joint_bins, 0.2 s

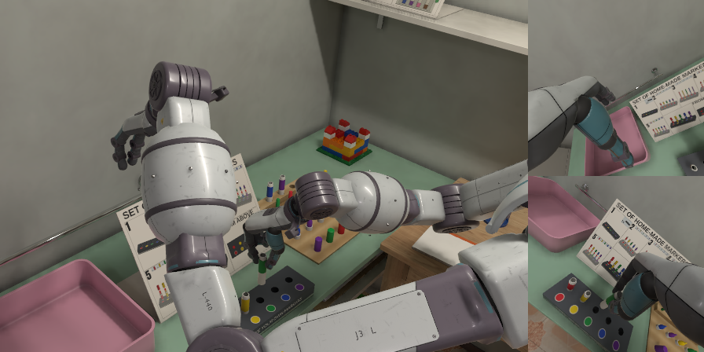R joints 52 16 -58 108 13 -93 54, 623 100 177, -2 -1 -100, 99 12 -2, 6, tips 21 39 153, 24 74 155, 9 56 78. L joints 67 44 -28 103 47 -96 29, 752 316 465, 0 0 -100, -100 0 0, 119, tips 22 14 152, 30 -130 154, 6 -130 154. Torso joints 541. Base. Camera 22 889 1050, 52 -67 -54, -77 -64 6

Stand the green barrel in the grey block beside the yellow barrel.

127 128 128 127 127 129 128 0 128 128 128 128 128 128 128 128 128 128 128 128 128 128 128 128 255 128 128 128 128 128 128 128 128 128 128 128 128 128
